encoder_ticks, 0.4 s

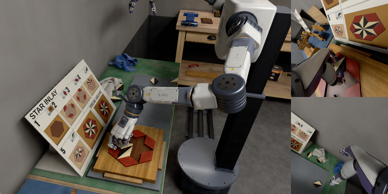R joints 112 9 -80 93 -105 98 -99, 516 70 444, 0 0 -100, 100 0 0, 96, tips 15 -12 123, 21 106 124, 4 106 125, -13 107 122, -28 104 102. L joints 32 72 -51 91 39 -71 85, 490 556 42, -9 -4 -100, -50 -86 8, 24, tips 17 -20 107, 17 -72 108, 7 -45 63, -10 -43 57, -22 -42 51. Torso joints 790. Camera 305 1139 711, 13 -80 -58, -98 -19 4
3318,2145,1143,3101,853,3169,927,96,15,-12,123,21,106,124,4,106,125,-13,107,122,-28,104,102,2411,2870,1467,3088,2496,1242,3018,24,17,-20,107,17,-72,108,7,-45,63,-10,-43,57,-22,-42,51,790

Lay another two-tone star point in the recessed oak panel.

3317,2144,1143,3100,853,3168,927,96,15,-12,123,21,106,124,4,106,125,-13,107,122,-28,104,102,2390,2877,1470,3096,2469,1284,3061,9,17,-31,104,19,-62,104,7,-45,64,-10,-43,56,-22,-41,52,790
